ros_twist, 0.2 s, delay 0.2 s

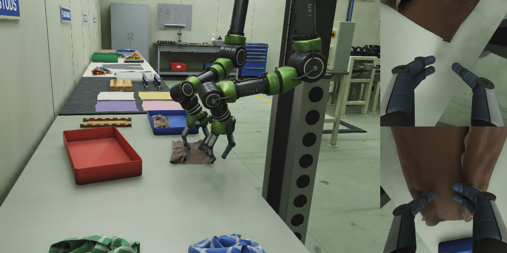R 322 -5 845, 5 -1 -100, 99 -13 5, 32, tips 0 -25 145, 12 24 146, -12 24 146. L 278 178 874, 8 -5 -100, -96 -25 -6, 32, tips 0 25 146, 12 -24 146, -12 -24 146. Base. Camera 637 1257 1316, -22 -93 -29, -98 21 4

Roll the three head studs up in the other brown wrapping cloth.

right_twist: {linear: {x: -0.054, y: -0.052, z: 0.026}, angular: {x: 0.03, y: 0.01, z: -0.11}}
right_gripper: {position: 0.032}
right_thumb: {thumb_x: 0.000, thumb_y: 0.000, thumb_z: 0.000}
right_index: {index_x: 0.000, index_y: 0.000, index_z: 0.000}
right_middle: {middle_x: 0.000, middle_y: 0.000, middle_z: 0.000}
left_twist: {linear: {x: -0.004, y: -0.046, z: 0.003}, angular: {x: 0.00, y: 0.00, z: 0.00}}
left_gripper: {position: 0.032}
left_thumb: {thumb_x: 0.000, thumb_y: 0.000, thumb_z: 0.000}
left_index: {index_x: 0.000, index_y: 0.000, index_z: 0.000}
left_middle: {middle_x: 0.000, middle_y: 0.000, middle_z: 0.000}
cmd_vel: {linear: {x: 0.000, y: 0.000}, angular: {z: 0.00}}
